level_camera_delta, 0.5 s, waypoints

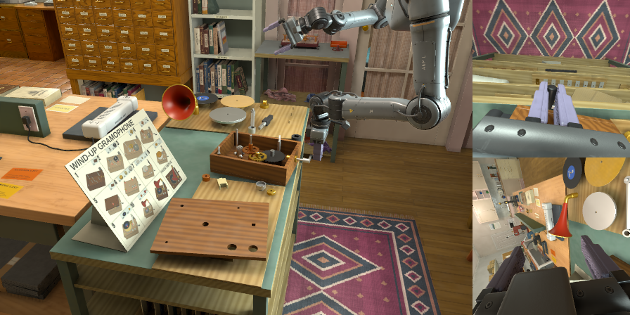R 147 408 1733, -85 47 23, 47 88 -5, 94. L 298 734 1331, 2 100 1, -36 1 -93, 15. Base. Camera 798, 0 49 87, 100 1 0

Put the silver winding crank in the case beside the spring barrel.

R500500500 L477500510500500500485
